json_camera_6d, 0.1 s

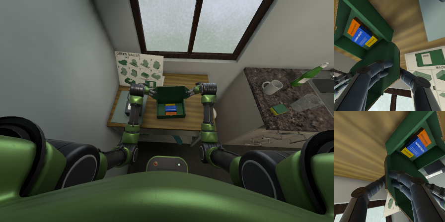R 169 -145 858, -51 8 86, -67 59 -45, 0, tips 0 -8 145, 12 5 145, -12 10 146. L -105 -142 857, 49 7 87, -69 -57 44, 0, tips 0 12 145, 12 -1 144, -12 -8 145. Base. Camera 864, 0 -47 -88
{"right": {"position": [0.169, -0.145, 0.858], "rotation": [0.543, 0.803, 0.246, -0.669, 0.591, -0.451], "gripper": 0.000, "thumb": [0.000, -0.008, 0.145], "index": [0.012, 0.005, 0.145], "middle": [-0.012, 0.010, 0.146]}, "left": {"position": [-0.105, -0.142, 0.857], "rotation": [-0.526, 0.816, 0.238, -0.692, -0.574, 0.438], "gripper": 0.000, "thumb": [0.000, 0.012, 0.145], "index": [0.012, -0.001, 0.144], "middle": [-0.012, -0.008, 0.145]}, "base": [0.000, 0.000, 0.000]}

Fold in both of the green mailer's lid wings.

{"right": {"position": [0.159, -0.134, 0.852], "rotation": [0.411, 0.877, 0.247, -0.795, 0.478, -0.374], "gripper": 0.000, "thumb": [0.000, 0.006, 0.138], "index": [0.012, -0.002, 0.142], "middle": [-0.012, -0.001, 0.142]}, "left": {"position": [-0.093, -0.130, 0.851], "rotation": [-0.386, 0.889, 0.244, -0.813, -0.453, 0.366], "gripper": 0.000, "thumb": [0.000, -0.002, 0.138], "index": [0.012, 0.005, 0.142], "middle": [-0.012, -0.001, 0.142]}, "base": [0.000, 0.000, 0.000]}
